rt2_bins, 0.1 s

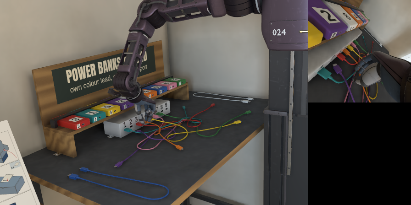R 148 -511 905, -3 0 -100, -100 2 2, 14, tips 13 26 104, 20 53 105, 6 53 105, -9 34 55, -18 33 50. Base. Camera 1058 238 1322, -76 -58 -29, -59 81 -9

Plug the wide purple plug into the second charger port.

0 128 133 129 127 126 128 211 128 128 128 128 128 128 128 128 128 128 128 128 128 128 128 128 128 128
